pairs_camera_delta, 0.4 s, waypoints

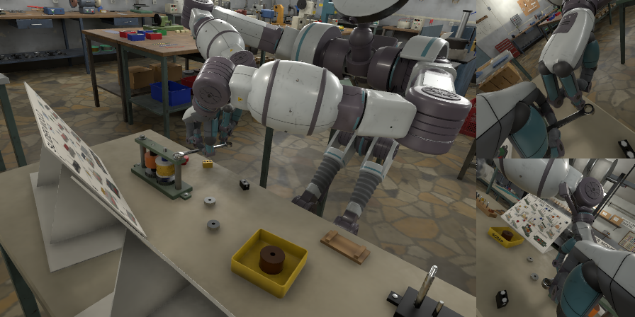R -47 -49 920, -20 97 16, -36 8 -93, 0, tips 30 55 100, 26 56 152, 8 55 93. L -98 -13 881, -1 89 45, 57 38 -73, 0, tips 25 -43 133, 28 -71 134, 9 -56 79. Base. Camera 514, 7 -88 -47

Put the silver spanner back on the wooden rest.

R: position x=+8 y=+2 z=-5 rotation rx=+0.2 ry=+0.2 rz=+0.5 thumb thumb_x=-1 thumb_y=+0 thumb_z=-1 index index_x=-1 index_y=+6 index_z=+2 middle middle_x=+0 middle_y=+0 middle_z=+1 | L: position x=+1 y=+0 z=-2 rotation rx=+0.1 ry=+0.3 rz=+0.1 grip=-1 thumb thumb_x=+0 thumb_y=-8 thumb_z=-4 index index_x=+1 index_y=+8 index_z=-4 middle middle_x=+0 middle_y=+0 middle_z=+0 | base forward=+0 left=+0 turn_left=+0.0
